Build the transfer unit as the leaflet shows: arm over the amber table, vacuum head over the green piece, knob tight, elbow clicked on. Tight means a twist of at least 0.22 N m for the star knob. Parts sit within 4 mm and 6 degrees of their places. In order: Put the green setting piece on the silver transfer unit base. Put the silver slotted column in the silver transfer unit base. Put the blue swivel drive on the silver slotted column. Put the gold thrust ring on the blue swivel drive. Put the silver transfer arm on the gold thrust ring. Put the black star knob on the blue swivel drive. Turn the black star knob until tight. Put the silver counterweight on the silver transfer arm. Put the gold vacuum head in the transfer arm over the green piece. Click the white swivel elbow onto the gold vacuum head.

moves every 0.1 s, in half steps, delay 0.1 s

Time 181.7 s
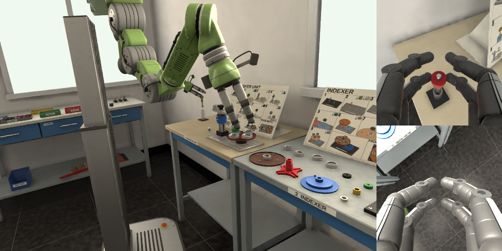C515 R530536396533593486487490401004t518490647i518510647m482510647r482490647e472518459 L518562700584554498497500400015t519516647i518484646m482481647r482518647e434516632

L533484424500506500500m500512496r500489496
L540480410500514500500
L543478404500518500500m500513496r500488496
L545482403500520500500
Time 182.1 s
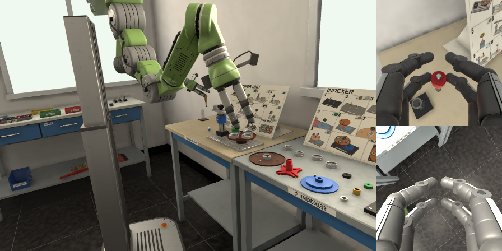C515 R530536396533593486487490401004t518490647i518510647m482510647r482490647e472518459 L526558681583555492490500400016t519516647i518484646m482482647r482518647e433517622

L542482403500520500500m500514495r500488496
L540480402498520499500
L538480401498520499500m500514495r500487496
L538480401498520499500
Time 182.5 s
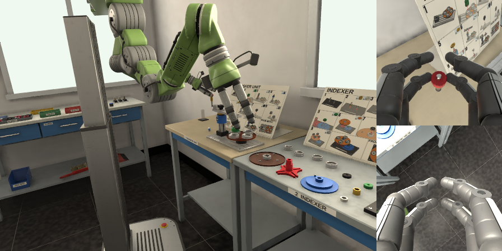C515 R530536396533593486487490401004t518490647i518510647m482510647r482490647e472518459 L534555663582555482479500402016t519516647i518484646m482482647r482518647e433517616

L537478400500518500500m500515494r500486495
L535480399500518500500
L532480400498520499500
L529480400498520499500m500516494r500485495
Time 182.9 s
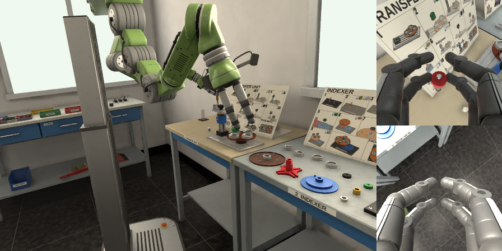C515 R530536396533593486487490401004t518490647i518510647m482510647r482490647e472518459 L541551642578556473467501406016t519516647i518484646m482482647r482518647e433516611

L528478399498520499500
L526480398498520499500
L524478397500520500500r500484494
L520478397500518500500m500517494
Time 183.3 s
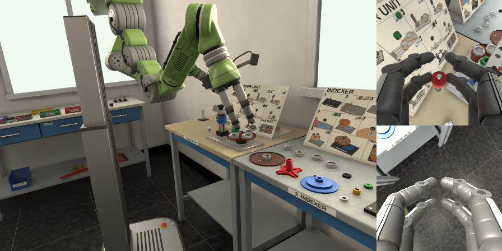C515 R530536396533593486487490401004t518490647i518510647m482510647r482490647e472519459 L548547617573556461453500412016t519516647i518484646m482482647r482518647e433515606

L517478395500518500500r500483494
L514480395498520499500
L511478396498520499500m500518493
L509480395498518499500r500482493
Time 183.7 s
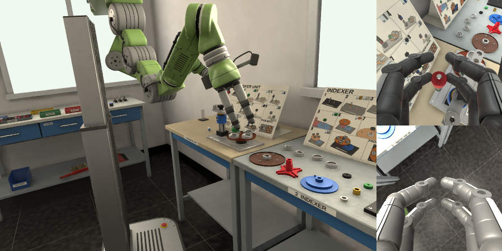C515 R530536396533593486487490401004t518490647i518510647m482510647r482490647e472519459 L551543598568556453443501418016t519516647i518484646m482482647r482518647e434514604

L508480394500518500500
L508484394500520500500
L509492399500518500500m500519493
L508504408498516499500r500481493
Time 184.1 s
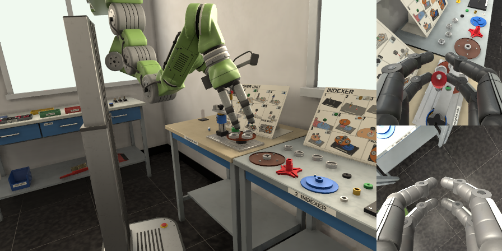C515 R530536396533593486487490401004t518490647i518510647m482510647r482490647e472519459 L553540573561556444432501427016t519516647i518484646m482482647r482518647e438513601

L504520437497512501500m500519492
L499530468500508500500r500481492
L498520492m500520492r500480492
hold
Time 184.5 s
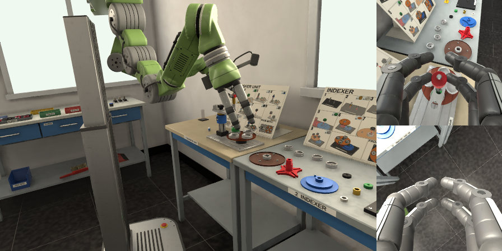C515 R530536396533593486487490401004t518490647i518510647m482510647r482490647e472519459 L553545563557556440428501431016t519516647i518484646m482482647r482518647e440514599

hold
L496500502
Lm500521492r500479492
hold
